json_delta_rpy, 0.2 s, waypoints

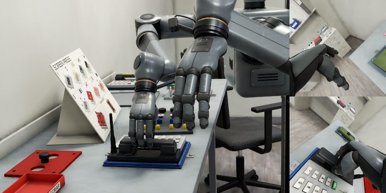R 386 210 64, 0 0 -100, 21 98 1, 29, tips 17 23 123, 25 68 124, 6 68 125, -14 68 121. L 283 597 248, -2 2 -100, -39 -92 -1, 96, tips 17 13 122, 29 -106 123, 6 -107 125, -18 -107 121. Base. Camera 337 1359 460, 4 -97 -23, -100 -3 -6

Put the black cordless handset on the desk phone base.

{"right": {"position": {"x": 0.1, "y": 0.2, "z": -3.2}, "rotation": {"roll": -0.5, "pitch": 0.5, "yaw": -0.3}, "grip": 0.15, "thumb": {"thumb_x": 1.0, "thumb_y": 15.8, "thumb_z": -3.5}, "index": {"index_x": -1.0, "index_y": -8.8, "index_z": -2.1}, "middle": {"middle_x": 0.0, "middle_y": -4.6, "middle_z": -1.3}, "ring": {"ring_x": -0.1, "ring_y": -3.4, "ring_z": 0.0}}, "left": {"position": {"x": -0.8, "y": 0.4, "z": 1.0}, "rotation": {"roll": 0.1, "pitch": 0.0, "yaw": -0.9}, "thumb": {"thumb_x": -0.1, "thumb_y": 0.0, "thumb_z": 0.0}}}
